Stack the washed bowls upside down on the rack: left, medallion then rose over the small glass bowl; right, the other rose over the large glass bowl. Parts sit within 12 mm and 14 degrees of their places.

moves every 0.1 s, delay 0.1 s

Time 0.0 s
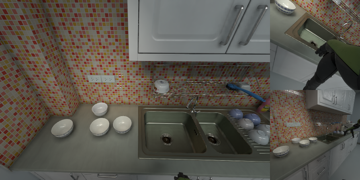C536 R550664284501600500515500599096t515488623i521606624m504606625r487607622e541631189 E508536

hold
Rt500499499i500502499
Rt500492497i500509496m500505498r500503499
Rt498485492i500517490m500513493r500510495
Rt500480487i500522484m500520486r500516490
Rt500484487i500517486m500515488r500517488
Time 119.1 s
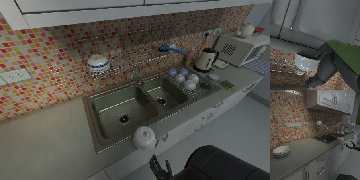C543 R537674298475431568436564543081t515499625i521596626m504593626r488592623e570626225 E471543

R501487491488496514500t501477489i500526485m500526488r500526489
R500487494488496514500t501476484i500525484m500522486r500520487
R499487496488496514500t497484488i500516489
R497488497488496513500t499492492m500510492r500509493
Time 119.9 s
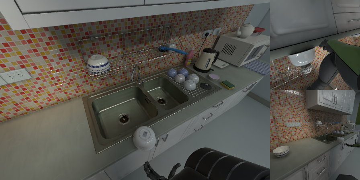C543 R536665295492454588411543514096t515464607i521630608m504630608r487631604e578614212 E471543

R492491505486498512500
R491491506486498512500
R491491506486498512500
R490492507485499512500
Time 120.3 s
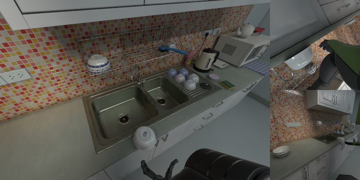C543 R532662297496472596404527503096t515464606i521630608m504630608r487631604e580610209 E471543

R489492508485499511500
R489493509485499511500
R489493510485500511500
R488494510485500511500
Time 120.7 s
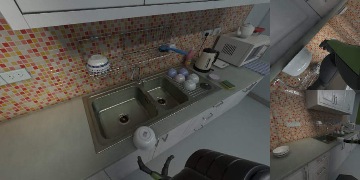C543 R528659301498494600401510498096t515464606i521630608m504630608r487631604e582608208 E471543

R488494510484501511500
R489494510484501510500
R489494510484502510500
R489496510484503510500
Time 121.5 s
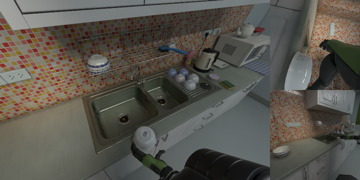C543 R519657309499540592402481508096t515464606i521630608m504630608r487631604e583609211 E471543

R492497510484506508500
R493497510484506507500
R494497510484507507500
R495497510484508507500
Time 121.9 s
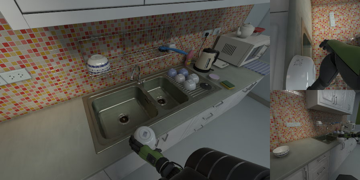C543 R515656313501561579406474522096t515464606i521630607m504630608r487631604e582613215 E471543

R496498509484509506500
R496498509485510505500
R497498509485510505500
R499498509486511505500
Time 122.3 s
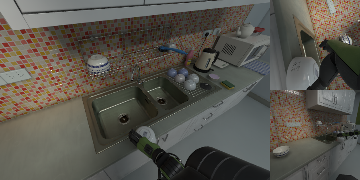C543 R514656317505578563413473541096t515464606i521630607m504630608r487631604e580618221 E471543

R500499509486512504500
R501499510486512503500
R502498509487513503500
R502498509487514503500
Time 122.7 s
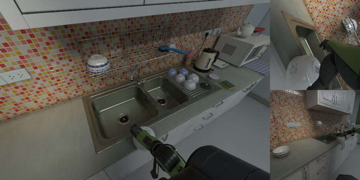C543 R514656320509590544424479561096t515464606i521630607m504630608r487631604e577624229 E471543

R502498510488514502500
R503498510488514502500
R504497509489515501500
R504497509490514501500
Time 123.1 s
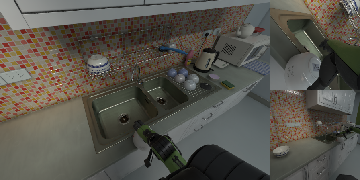C543 R516656323513596524439489579096t515464606i521630607m504630608r487631604e573629239 E471543

R504497508492512501500
R504497507493511500500
R503497505494509500500
R502498503497505500500
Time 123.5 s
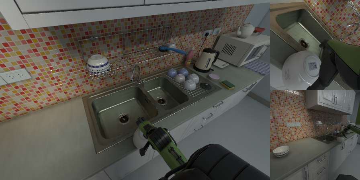C543 R517655326515598510455498589096t515464606i521630607m504630608r487631604e569632248 E471543

hold
hold
R500500500
hold
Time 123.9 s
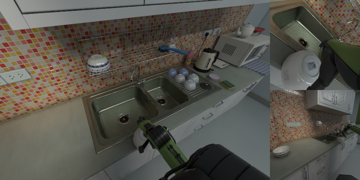C543 R518654326515599508457500590096t515464606i521630607m504630608r487631604e568633250 E471543

hold
hold
R499501500
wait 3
R500503500500499500500
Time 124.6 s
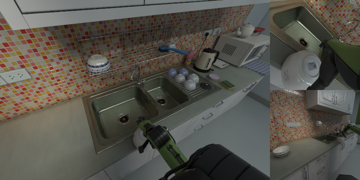C543 R517655326515599508457500590096t515464606i521630607m504630608r487631604e568633250 E471543

R501508501501498500500
R501514501501498500500
R501517500501497501500
R500517500
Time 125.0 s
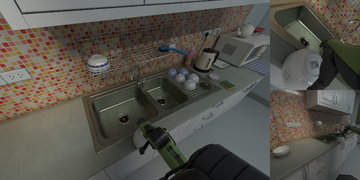C543 R518659326515598509455499589096t515464606i521630607m504630608r487631604e569632249 E471543

R500515500501498500500
R500512500
R500509499500499500500
hold
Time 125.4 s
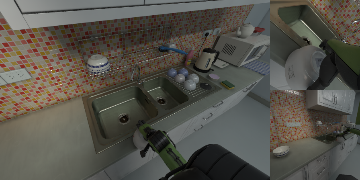C543 R518665327514598511452498588096t515464606i521630607m504630608r487631604e570632246 E471543

hold
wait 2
Rt500503504i500494505m500496504r500495504
Rt500504505i500493505m500495505r500495505
Ri500493505r500495504
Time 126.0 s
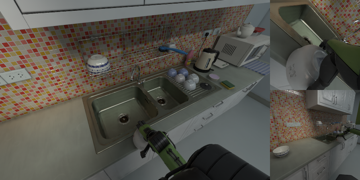C543 R518666326514598510452498588096t515464607i521629608m504630609r487630605e570632245 E471543

Rt500503503i500494504m500495504r500495504
Rt500503502m500495504r500494504
Rt500504502i500501499m500495504r500495504
R500501500t500504502m500495504r500495504
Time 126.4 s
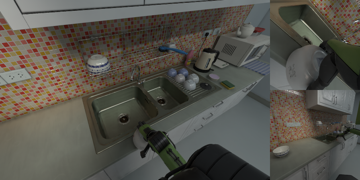C543 R518666326514598511452498588096t515469612i521622614m504623615r487623611e570632245 E471543

Rt500503502m500495504r500496503
Rm500499500r500495503
Rt500501501r500495503
Rt500502502r500495503
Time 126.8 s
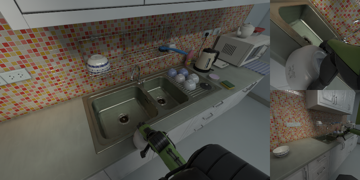C543 R518666326514598511452498588096t515473614i521624612m504620618r488617615e570632245 E471543

Rt500503503r500496503
Rt500504503r500501500
Rt500504502r500501499
hold
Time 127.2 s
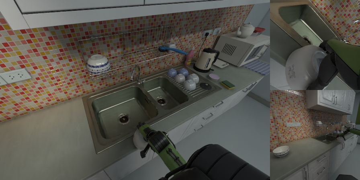C543 R518666326514598510452498588096t515477618i521624612m504620617r487614618e570632245 E471543

Rt500502501
hold
Rt500501501
Rt500502501
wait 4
Rt500499499r500502499
Rt500510502i500494503m500496501
Rt501524505i500487506m500491502
Rt501535506i499483507m500488503r500499500
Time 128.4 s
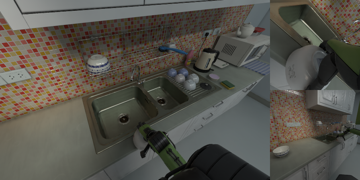C543 R518666326514598510452498588096t515483619i521621613m504620616r487617616e570632245 E471543

Rt501532506r500498501
Ri499485506m501488503
Rr500498501
Rm501487503r500500499
R500499501
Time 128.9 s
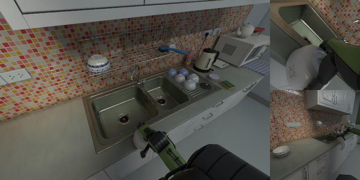C543 R518666326514598510452498588096t515485620i521621614m503620616r487615617e569632245 E471543

R498494505500501500500r500499500
R495488509500502500500r500497501
R493483512500502500500
R492480513500502500500
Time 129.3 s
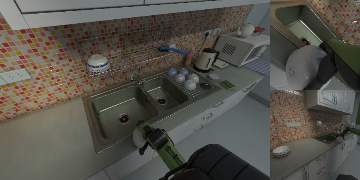C543 R516663329515598510454498589096t516485620i521621614m503620616r487615616e568633247 E471543

R492479513500502500500
R493480513500502500500
R494483512500502500500
R495487509t499530505r501498501
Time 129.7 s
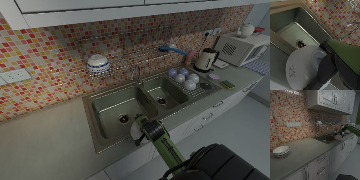C543 R513654334515598509456498590096t516485620i521621614m503620616r487615616e562635256 E471543

R497492504500501500500
hold
R500499500
hold
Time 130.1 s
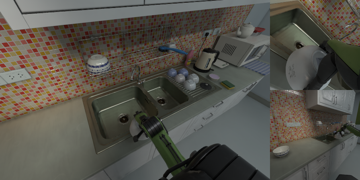C543 R512652336515598509458498591096t516485620i521621614m503620616r487615616e559636260 E471543

hold
B500500508
B500500524
Rt499529505m501486504 B500500542
R498499500 B500500555
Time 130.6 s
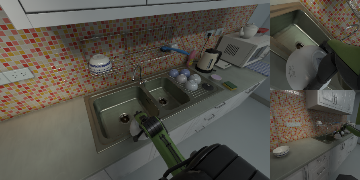C543 R512652336515598509458498591096t516485620i521621614m503620616r487615616e559636260 E471543

B500500564
B500500568
R499500499501499500500 B500500568
B500500563
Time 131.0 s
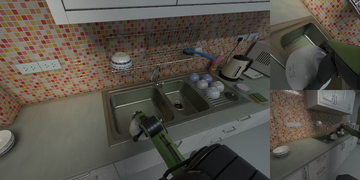C543 R512652336515598509457498590096t516485620i521620614m504620617r488615616e559636260 E471543

R500499499500500500500 B500500552
B500500539
B500500522
R501499500
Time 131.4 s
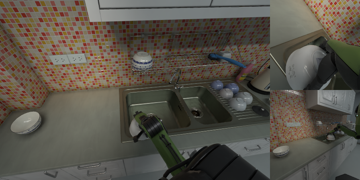C543 R512652336515598509457498590096t515485620i521620614m504620617r488615616e559636260 E471543

hold
hold
hold
hold
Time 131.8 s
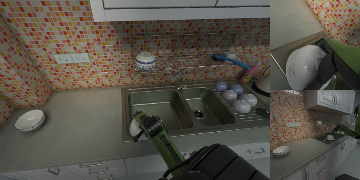C543 R512652336515598510457498590096t515485620i521620614m504620617r488615616e559636260 E471543

R503494506501502500500
R508487514503505500500
R513480524504509501500
R517475529505512501500
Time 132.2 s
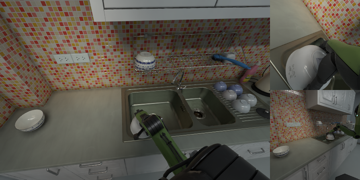C543 R514649339515598511460496592096t515485620i521620614m504620617r488615616e561635263 E471543

R519470532507513501500
R520467532508513501500t500528504r500497501
R521465530508514502500
R522464529508514502500
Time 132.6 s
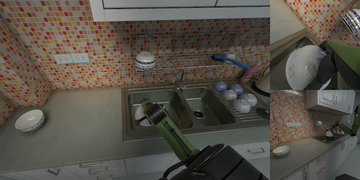C543 R522638352516597517478487597096t515485620i521620614m504620617r488615616e568630278 E471543

R522462527509514503500
R522461525510513503500
R522460523510513503500
R522459521510513504500
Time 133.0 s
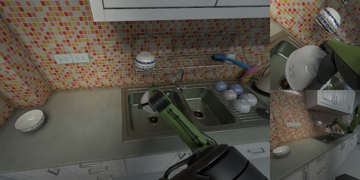C543 R531622364516595526499474596096t516485620i521620614m504619617r487614616e575621291 E471543

R522459520510514504500
R523459520510513504500
R523461523509513503500
R524463526507513503500
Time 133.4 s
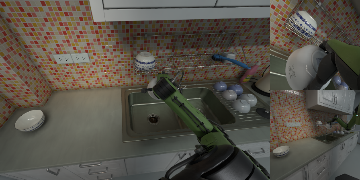C543 R540605374517592536520461590096t516485620i521620614m504619617r487614616e580611302 E471543

R524467529505512503500
R524470533503511503500
R524473536500511504500i498487505m501486503
R524475538497510505500
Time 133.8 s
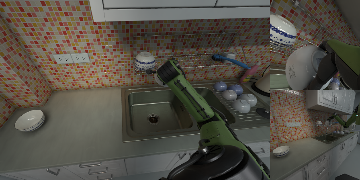C543 R550591387519590540538456581096t516485620i521620614m504619617r487614616e579602311 E471543

R521478540494509506500
R518481541492506507500
R514485543491499503500
R511490543492491498500
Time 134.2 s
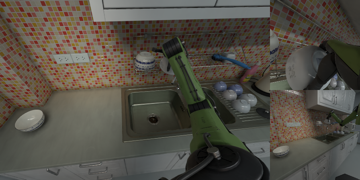C543 R559581404515595529552467579096t516485620i521620614m504619617r487614616e569593324 E471543

R507495539494488495500
R503499532494488495500
R498502526494488495500
R496503521495489496500
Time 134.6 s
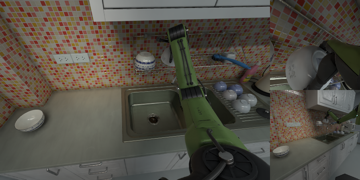C543 R563579420515597519539476589096t516485620i521620614m504619617r487614616e559583332 E471543

R496504516495491497500
R498505513495492497500
R498506511496493498500
R497506509496494498500
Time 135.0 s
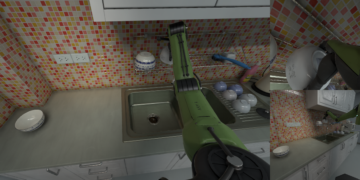C543 R562581428517598513526483595096t516485620i521620614m504619617r487614616e554577336 E471543

R497506507496494498500
R497505506496495499500
R498505506497496499500
R498505505497496499500t498529505
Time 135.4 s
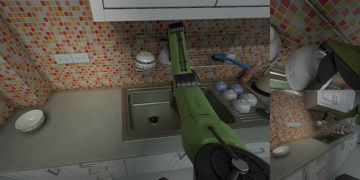C543 R561585431518598508517489598096t516485620i521620614m504619617r487614616e551572338 E471543

R498506504497496499500
R498506504497496499500
R499507503497496499500
R499506503497496499500
